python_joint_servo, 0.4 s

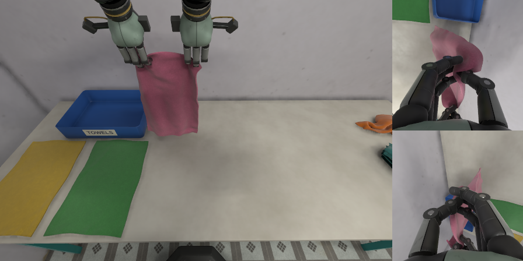R joints 143 4 -118 85 -65 26 -11, 623 1 450, 47 1 -88, -88 -1 -47, 0, tips 0 2 140, 23 -6 141, 0 12 148, -23 0 144. L joints 144 27 -120 97 -70 20 -22, 622 164 450, 47 0 -88, 88 0 47, 1, tips 0 4 142, 23 1 142, 0 -14 147, -23 -4 144. Torso joints 739. Base. Head 0 48. Camera 134 1 664, 67 0 -75, 0 -100 0
right.servo_j([2.489, 0.076, -2.067, 1.478, -1.139, 0.462, -0.185])
right.gripper.move(0.000)
right.move_thumb(0.000, 0.002, 0.140)
right.move_index(0.023, -0.006, 0.141)
right.move_middle(0.000, 0.012, 0.148)
right.move_ring(-0.023, 0.000, 0.144)
left.servo_j([2.516, 0.475, -2.100, 1.695, -1.213, 0.355, -0.389])
left.gripper.move(0.001)
left.move_thumb(0.000, 0.004, 0.142)
left.move_index(0.023, 0.001, 0.142)
left.move_middle(0.000, -0.014, 0.147)
left.move_ring(-0.023, -0.004, 0.144)
torso.move(0.739)
base.move(0.000, 0.000, 0.000)
head.move(-0.002, 0.837)

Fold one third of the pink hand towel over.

right.servo_j([2.453, 0.119, -2.155, 1.435, -1.052, 0.372, -0.252])
right.move_thumb(0.000, 0.015, 0.132)
right.move_middle(0.000, -0.007, 0.140)
right.move_ring(-0.023, -0.006, 0.141)
left.servo_j([2.432, 0.360, -2.105, 1.545, -1.147, 0.274, -0.392])
left.gripper.move(0.000)
left.move_thumb(0.000, -0.013, 0.132)
left.move_index(0.023, 0.004, 0.141)
left.move_middle(0.000, 0.004, 0.140)
left.move_ring(-0.023, 0.003, 0.141)
